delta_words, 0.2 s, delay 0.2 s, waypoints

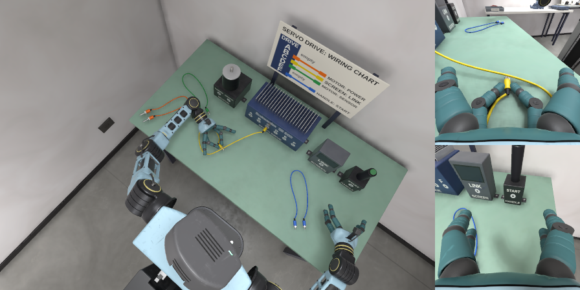R 486 1043 46, 37 53 76, 90 0 -44, 112, tips 19 -66 131, 19 66 131, -19 66 131, -19 -66 131. L 7 1159 385, 59 31 -75, -79 0 -62, 112, tips 19 86 120, 19 -86 120, -19 -12 133, -19 12 133. Base. Camera 1187, 0 95 31, 100 0 0

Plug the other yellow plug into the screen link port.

R right 0 tipaway 0t500500500i500500500m500500500r500500500 L left 17 up 49 away 23 ccw 1t500500500i500500500m500516493r500484493 B500499500
